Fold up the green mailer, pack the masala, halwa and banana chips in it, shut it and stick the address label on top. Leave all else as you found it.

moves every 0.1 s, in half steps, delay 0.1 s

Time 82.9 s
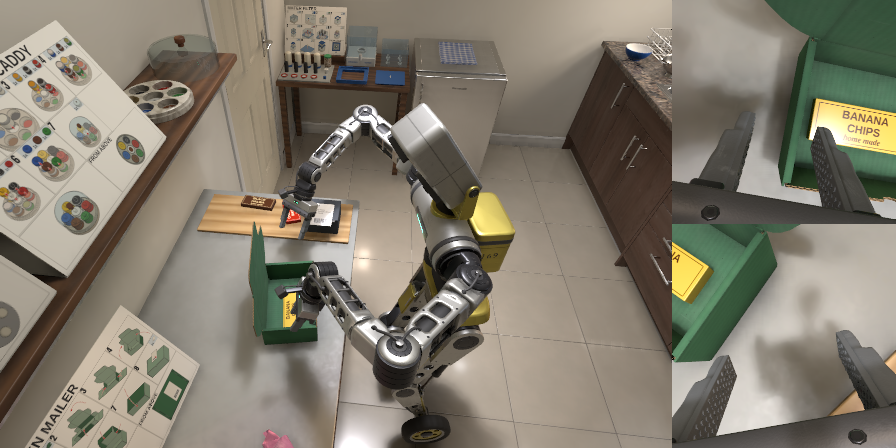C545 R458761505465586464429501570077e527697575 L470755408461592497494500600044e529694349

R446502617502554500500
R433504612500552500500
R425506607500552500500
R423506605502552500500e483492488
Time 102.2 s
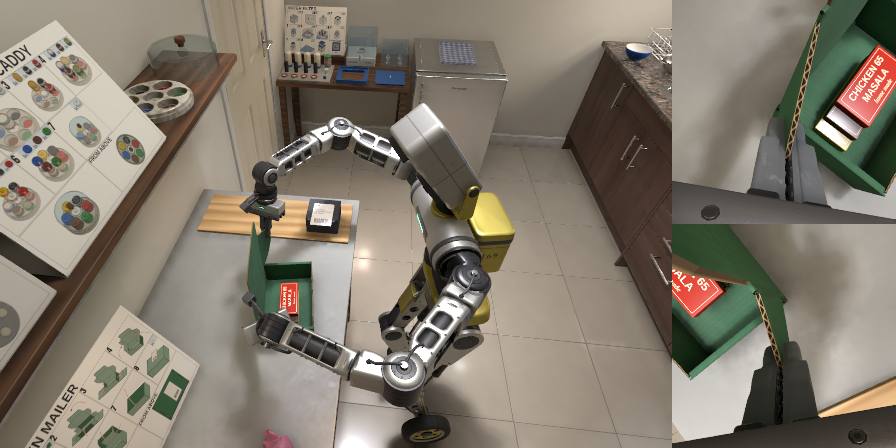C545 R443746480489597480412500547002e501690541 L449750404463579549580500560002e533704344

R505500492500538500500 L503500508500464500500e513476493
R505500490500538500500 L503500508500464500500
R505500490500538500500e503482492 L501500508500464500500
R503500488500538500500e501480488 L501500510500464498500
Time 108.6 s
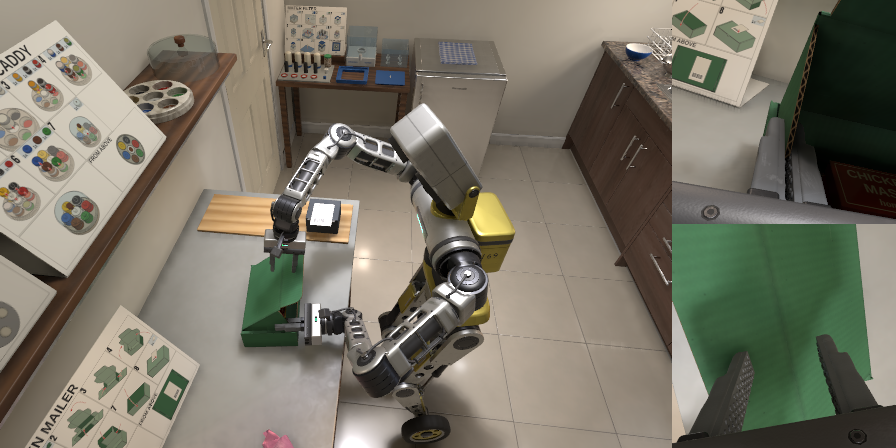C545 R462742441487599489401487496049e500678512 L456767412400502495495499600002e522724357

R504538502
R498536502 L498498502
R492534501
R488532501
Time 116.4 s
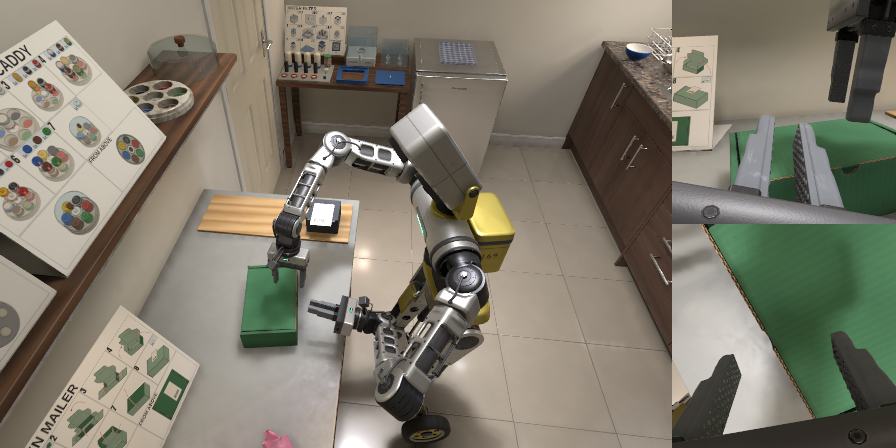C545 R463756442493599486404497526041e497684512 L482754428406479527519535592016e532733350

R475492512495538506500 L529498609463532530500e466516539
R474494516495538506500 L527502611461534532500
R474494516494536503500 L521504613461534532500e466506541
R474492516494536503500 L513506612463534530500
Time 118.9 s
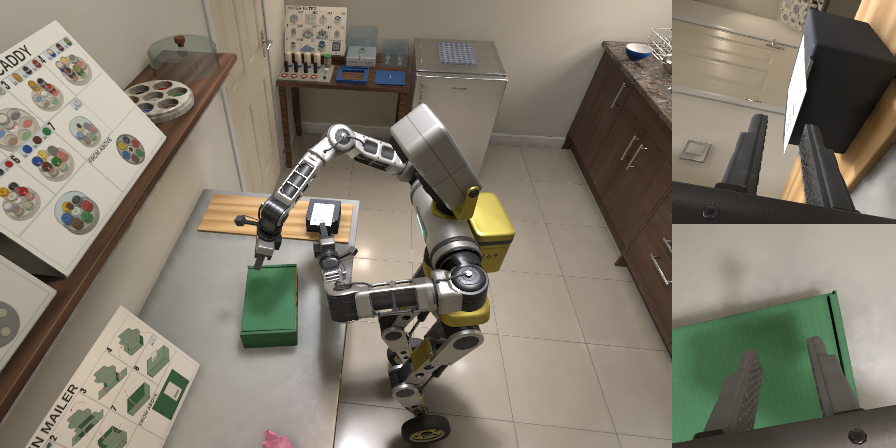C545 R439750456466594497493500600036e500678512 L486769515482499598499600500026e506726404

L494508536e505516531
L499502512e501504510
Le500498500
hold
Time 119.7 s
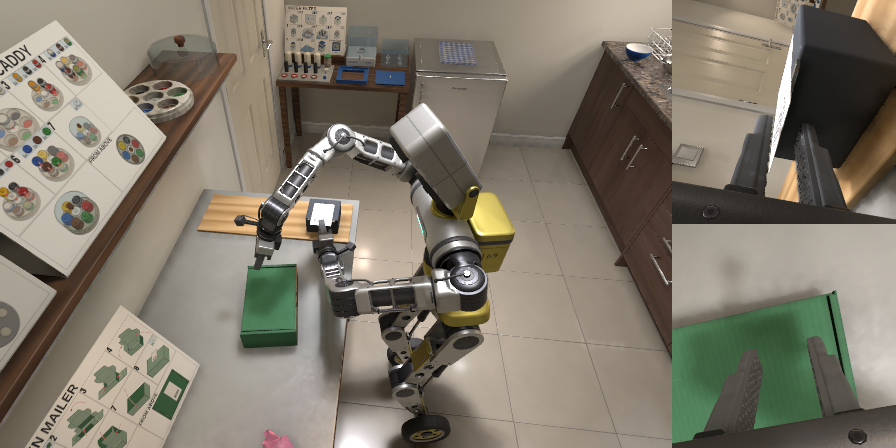C545 R439750456466594497493500600036e500678512 L485771519483500599500600500012e506728408

L500498500500500500496
hold
L500500500500500500497
hold
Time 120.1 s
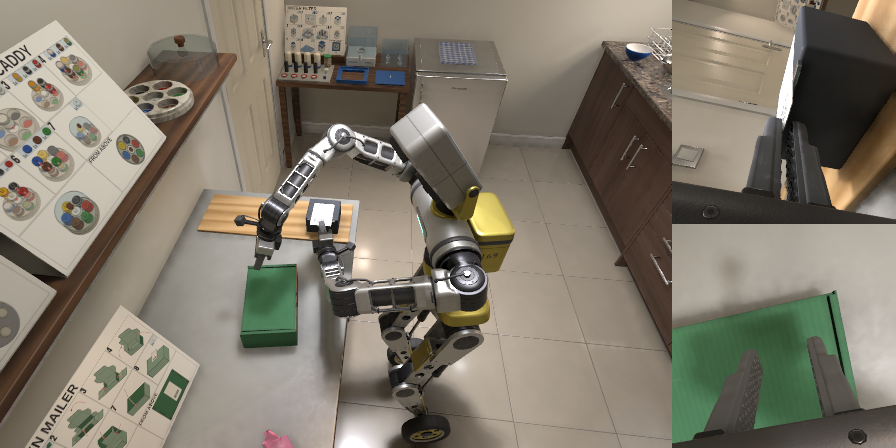C545 R439750456466594497493500600036e500678512 L485770519483500599500600500000e506727408

hold
hold
hold
hold
R500500500 L501462486
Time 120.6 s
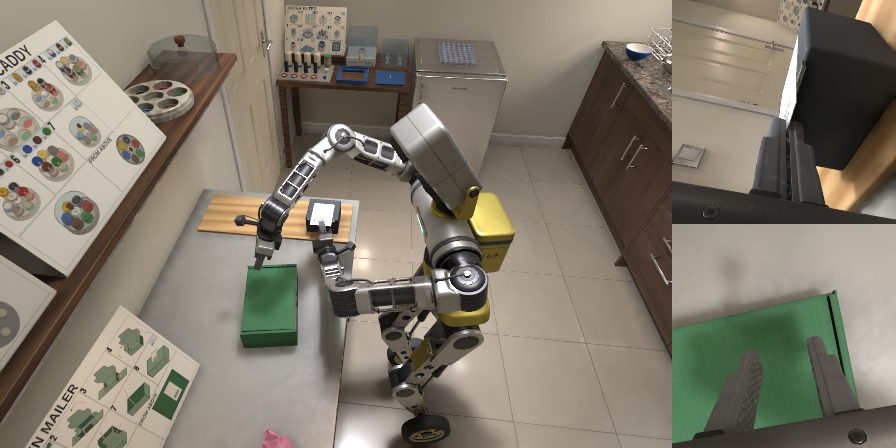C545 R439750456466594497493500600036e500678512 L486769519483500599500600500000e506728408

L503420470
L500406456500496500500
L498416460500492500500e496450441
L492444461502482500500e501468454
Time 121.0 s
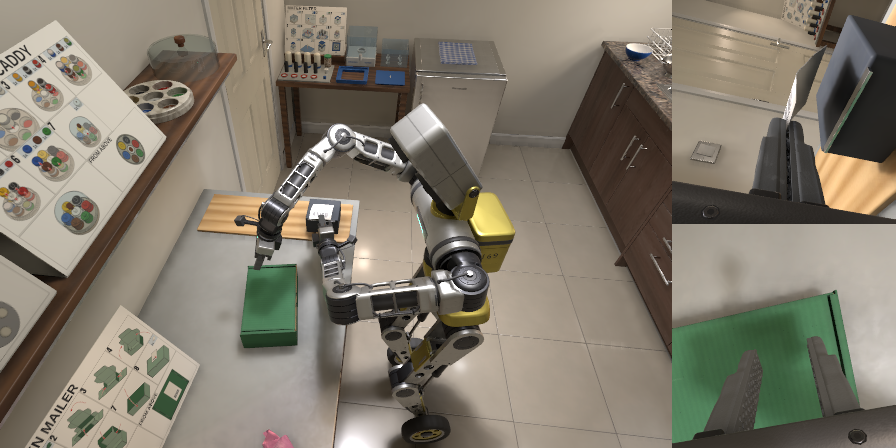C545 R439750455466594497493500600036e500678512 L485752512480500598500600500000e504717395

L486474460502470500500e503484466
L482492454500464500500e502486478
L479500452500462500500e502490484
L477502449500462500500e501492486
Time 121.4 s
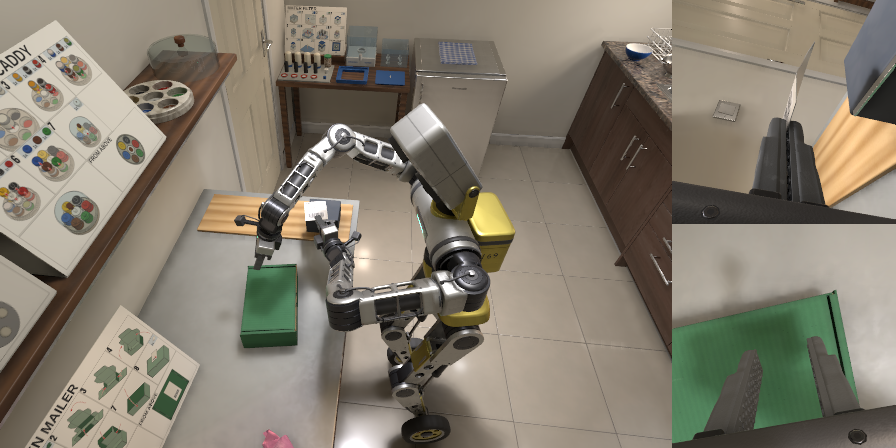C545 R439750456466594497493500600036e500678512 L482749502456500590500600500000e505713390

L477500449500462500500e501494490
L477502449500462500500
L477500449500462502500
L479502450500462500500
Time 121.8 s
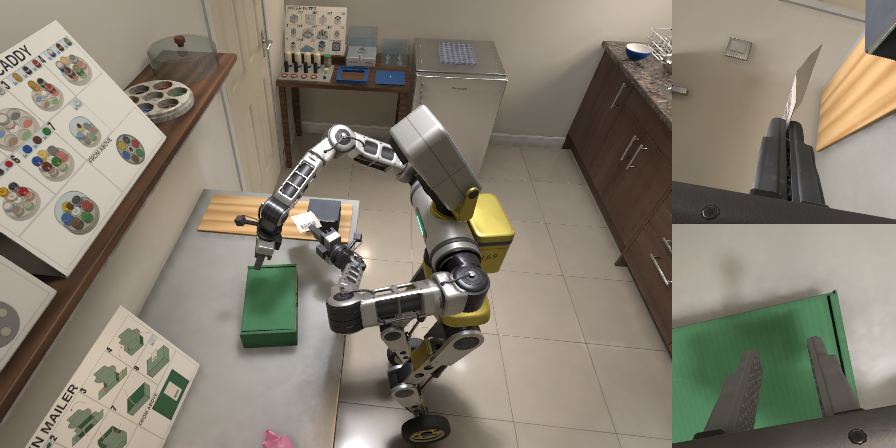C545 R439750456466594497493500600036e500678512 L476749489430500571500600500000e505714388

L479502450500462500500e502516502
L479504452500462500500e501518508
L479508452500462500500e501522510
L479510452500462500500e501526508
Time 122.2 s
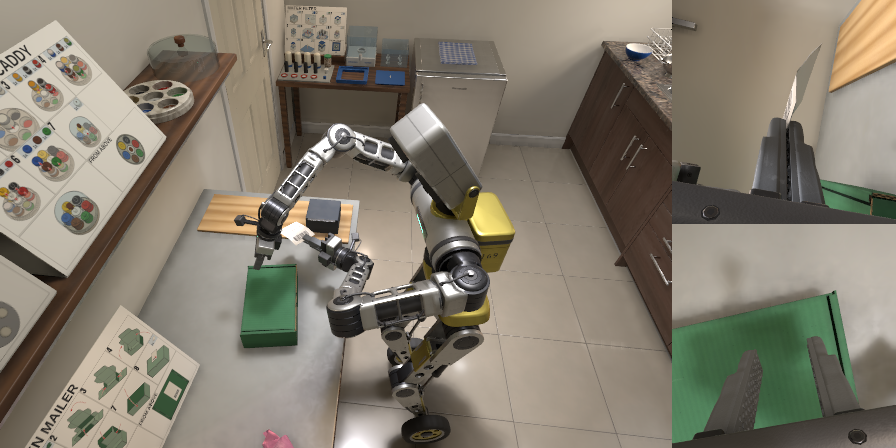C545 R439750456466594497493500600036e500678512 L472750479414500551500600499000e506717388

L479510452500464500500e503528510
L479512452502462500500e501524512
L481514452502462500500
L481516452500462500500
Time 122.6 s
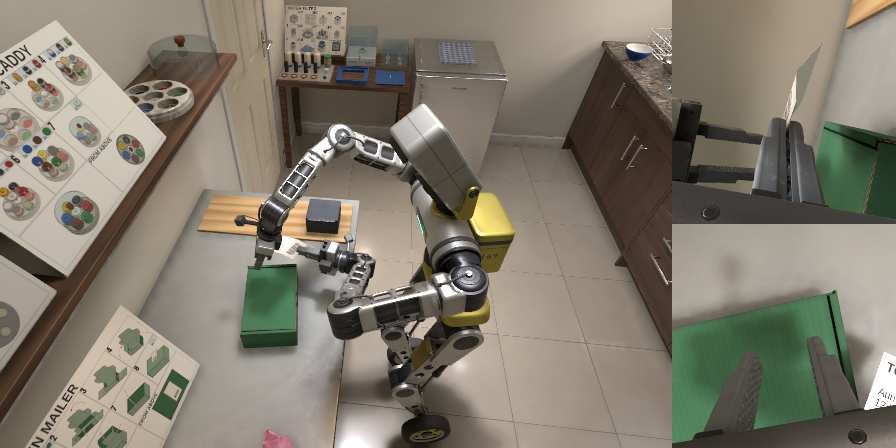C545 R439750456466594497493500600036e500678512 L468753469403500525500600500000e506723391

L479516450500462500500
L481516452500462500500
L481516452500462500500
L479516452500464500500
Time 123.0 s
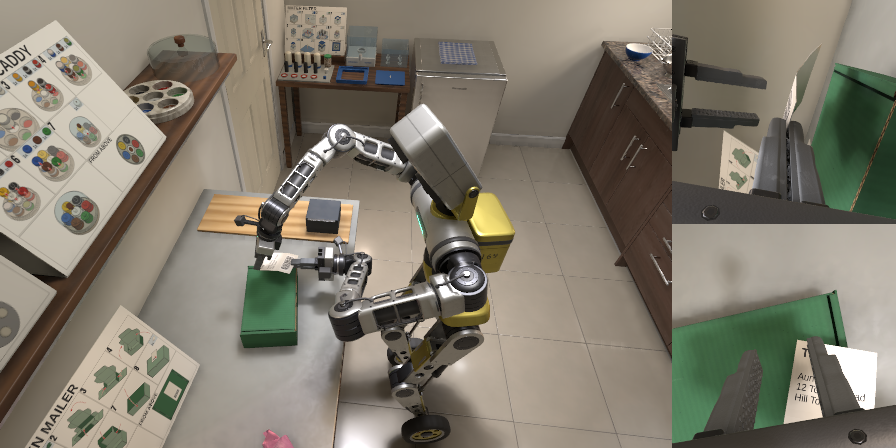C545 R439750456466594497493500600036e500678512 L463756458400500496500600500000e507730393

L479518452500464500500
L481516452500462500500e504518520
L482514456500464500500
L489508473500478500500
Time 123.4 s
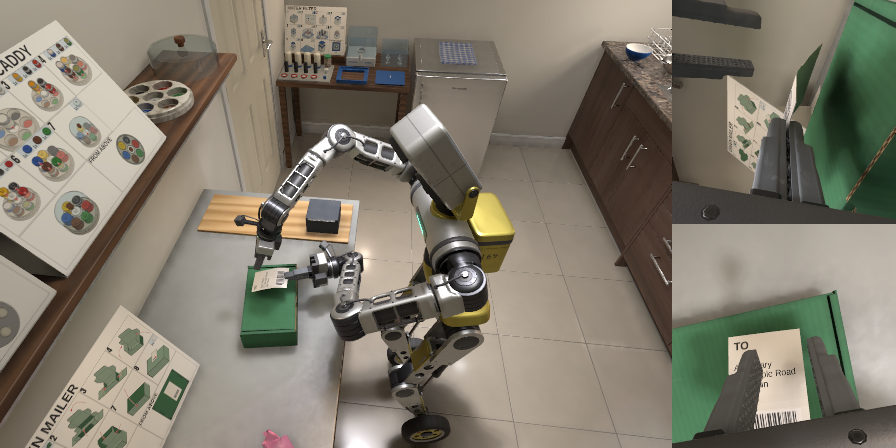C545 R439750456466594497493500600036e500678512 L458760447405500469500600500000e508734397

L497504490
hold
hold
R487532471 L500514502
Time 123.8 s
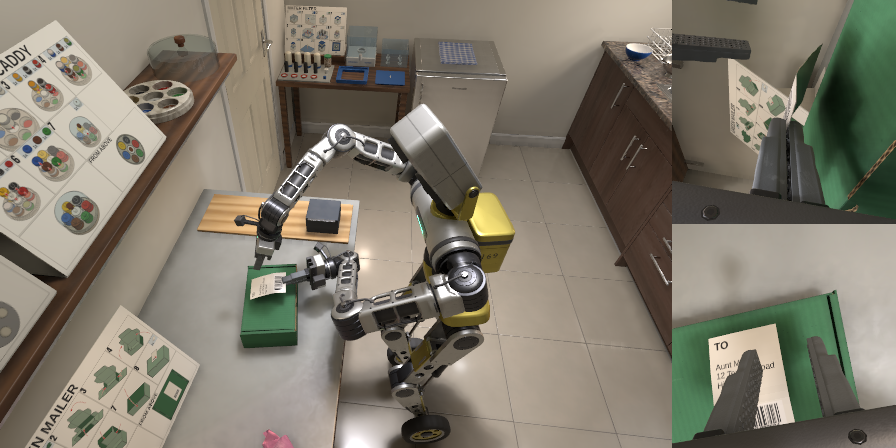C545 R439750456466594497493500600036e500678512 L458760446406500466500600500000e509735397

R474566441 L500530500
R474588441 L498538498
R482588460 L498532500
R490568481 L502518502
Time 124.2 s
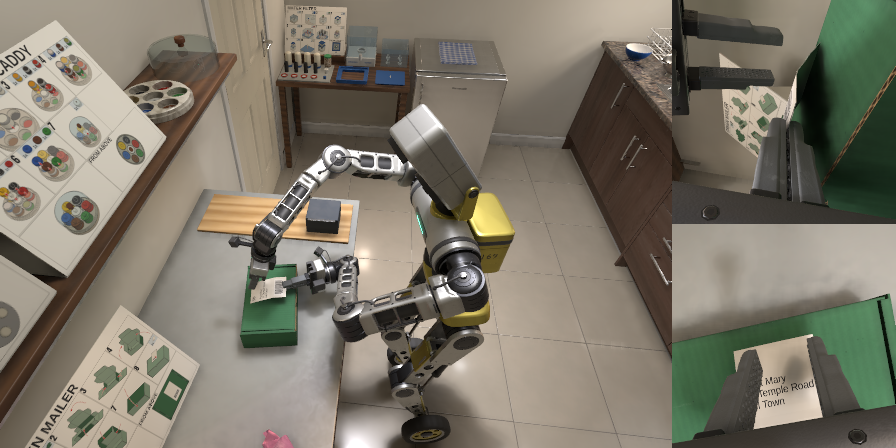C545 R434766445466594498493500600036e496693499 L458767446406500466500600500000e510739398

R497542494 L502506502
R500520498
R500510500 L500500500500500500509
hold
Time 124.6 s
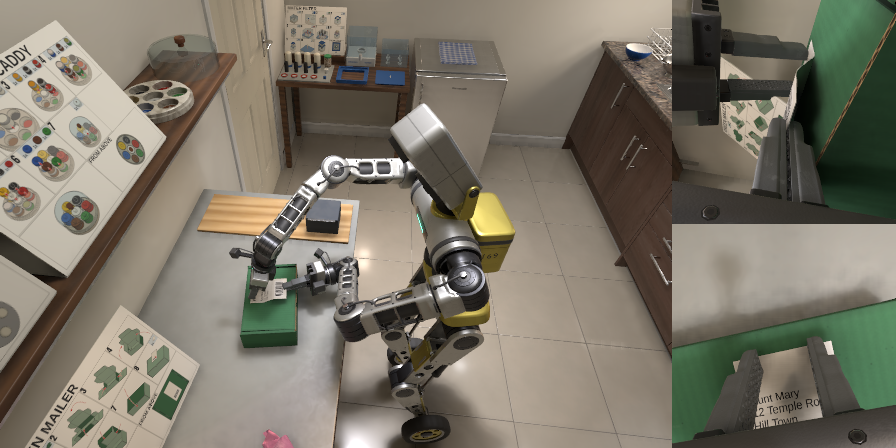C545 R434771444465594497493500600036e496696498 L458767446406500466500600500008e510739399

hold
R500510500
L506506503
L531506511
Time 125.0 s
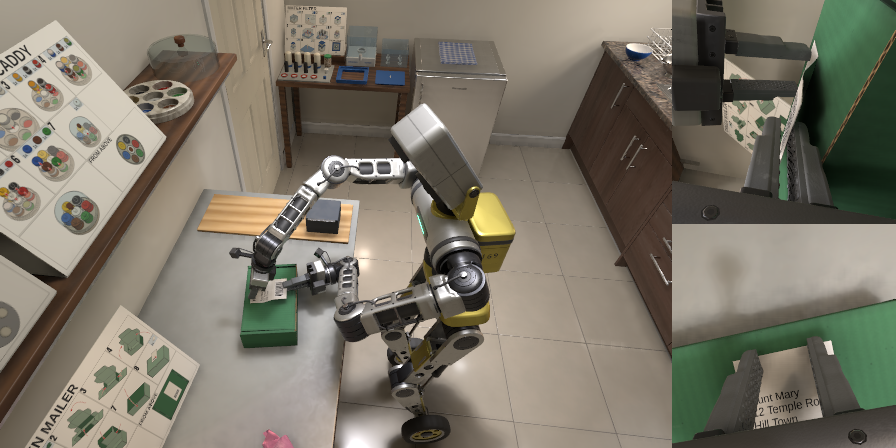C545 R434771444465594497493500600036e496696498 L458767446406500466500600500008e510739399

L556508520e530558499
L562514508e550586481
L548516487e551572471
L518530482e540552478
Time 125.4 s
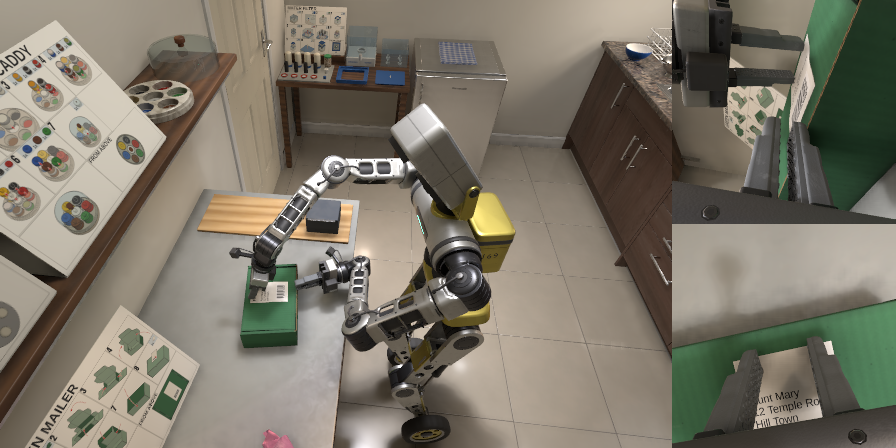C545 R434771444465594497493500600035e496696498 L469768448406500467500600501008e518752396

R502510500 L495544485e531540491
R520510502 L493544487e520526496
R542512504
R556512504e497486528
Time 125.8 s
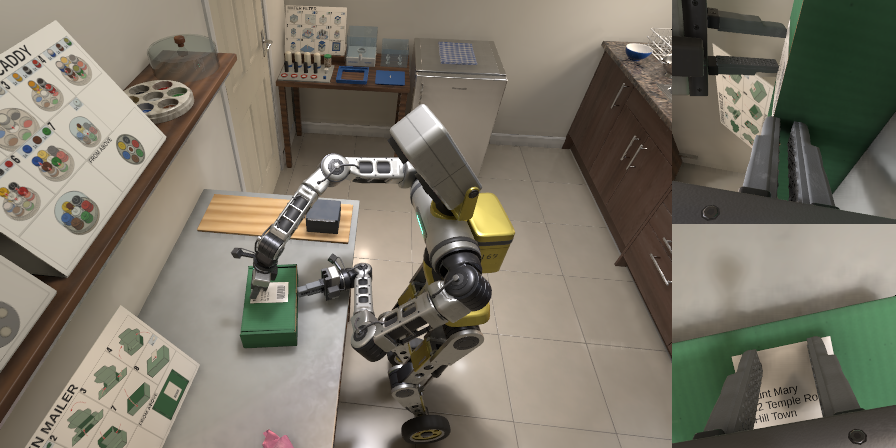C545 R437771444464593497493500600036e496693500 L469774446406500466500600500009e523757395

R558512504e497494534 L496500500
R558512504
R558512504
R558512504
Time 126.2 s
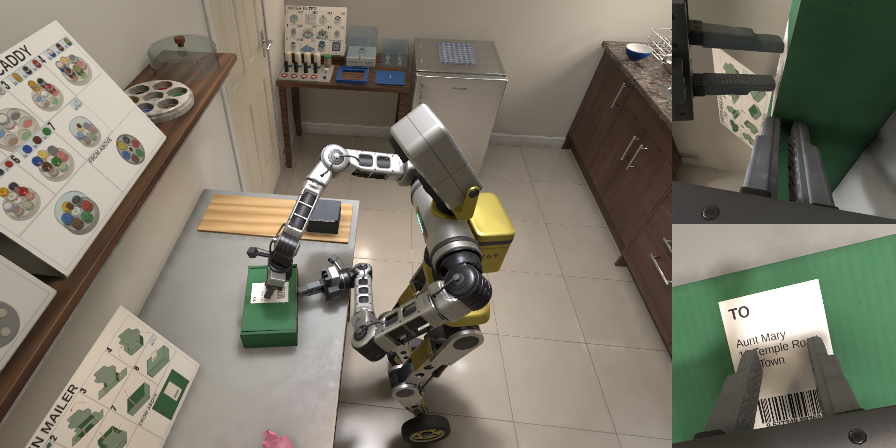C545 R448771445464593497493500600036e496690506 L469774446406500466500600500009e523757395

R558512504
R560512504
R558512504e506482503
R538512504
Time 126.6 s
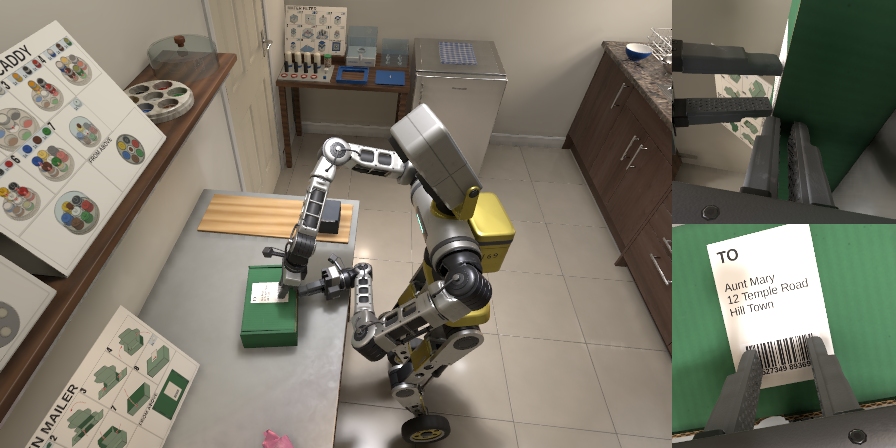C545 R459771446464593497493500600036e497685507 L469774446406500466500600500009e523757395

hold
R508510501
hold
hold
R519466508500500496540 L535496508498500500540e524524502
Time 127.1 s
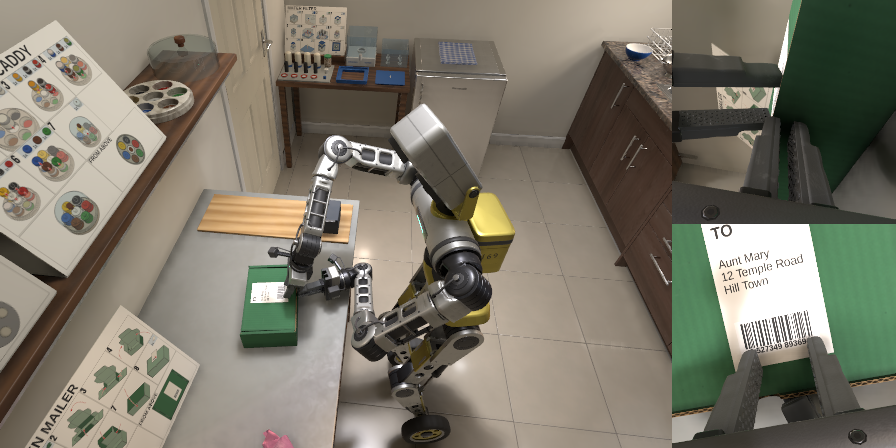C545 R460772446464593497493500600036e497685507 L469774446406500466500600500009e523757395

R532424517500500496540 L569488511498500500540e548546501
R528404541500502500536 L566468486500500500540e553544475
R520412562 L543448452500500500539e548530446
R511418573500500498500 L527440434e547522434
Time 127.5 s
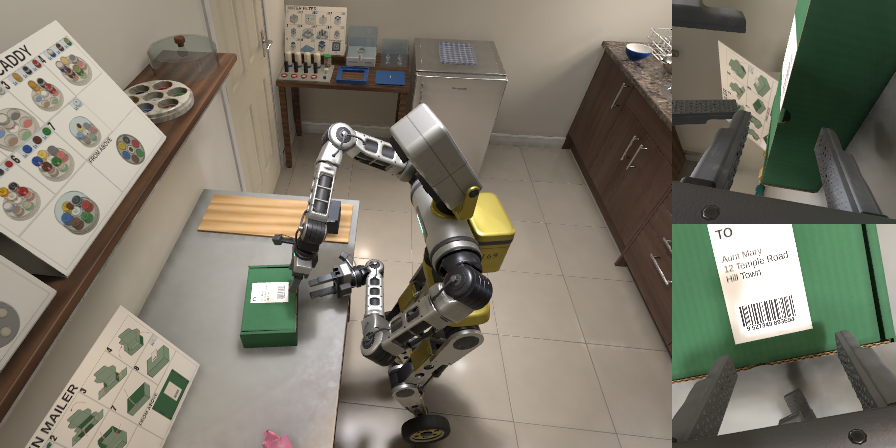C545 R466756452465594498493500600080e502673519 L480769445406501466501600500065e533766389

R509426569 L520440436e548516440
R506454545 L512462461e532510465
R502484516 L503486486e513504489
Le502502500
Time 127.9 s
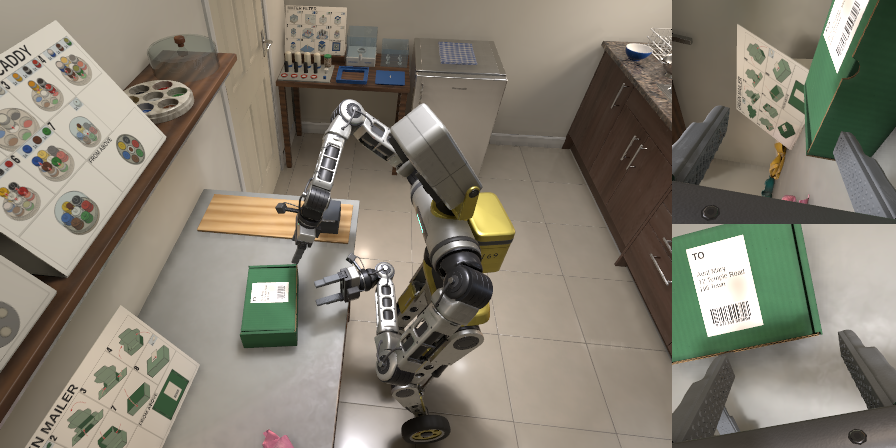C545 R468744464466594497493500600080e507668530 L484759434406501466501600500081e539768381

hold
hold
hold
hold
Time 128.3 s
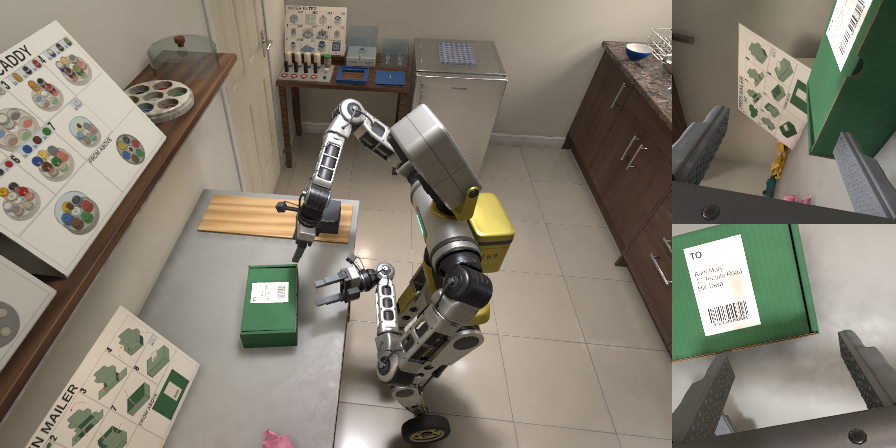C545 R467744464466594498493500600080e507668530 L484759434406500466501600500081e539768381

hold
hold
hold
hold
